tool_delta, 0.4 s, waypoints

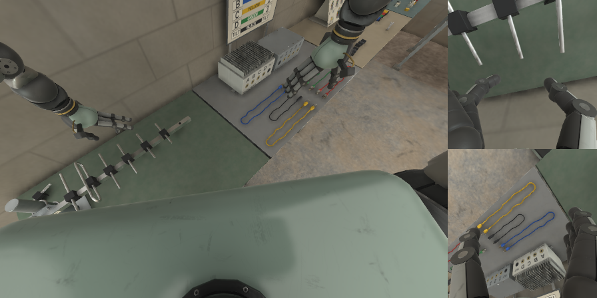R 287 354 400, -1 100 0, -99 0 -14, 126, tips 0 -75 145, 23 74 147, 0 74 147, -23 74 147. L -465 504 310, 5 100 2, -92 5 -38, 65, tips 0 42 145, 23 -102 129, 0 -41 147, -23 -100 131. Base. Camera 701, 0 90 44, 100 0 0

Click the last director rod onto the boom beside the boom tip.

R500501500 L490645489499500530501t500500500i500500500m500500500r500497497 B500500500
